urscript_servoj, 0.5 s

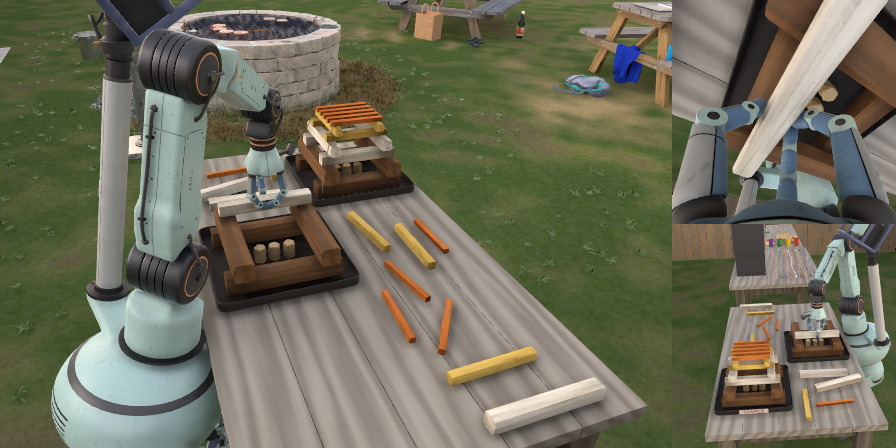R joints -37 -9 122 -9 57 146, 277 187 122, 0 0 -100, -26 -96 0, 23, tips 0 -30 146, 7 13 140, -6 13 140. Torso joints 80. Base. Camera -246 -858 763, 49 70 -52, 82 -57 2
servoj([-0.6430, -0.1588, 2.1326, -0.1597, 0.9896, 2.5551])
rq_move(214)
set_thumb([0.000, -0.030, 0.146])
set_index([0.007, 0.013, 0.140])
set_middle([-0.006, 0.013, 0.140])
set_torso([0.080])
set_base([0.000, 0.000, 0.0000])

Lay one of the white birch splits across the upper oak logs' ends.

servoj([-0.6392, -0.1531, 2.1452, -0.1610, 0.9690, 2.5547])
rq_move(159)
set_thumb([0.000, -0.040, 0.146])
set_index([0.027, 0.019, 0.145])
set_middle([-0.028, 0.020, 0.145])
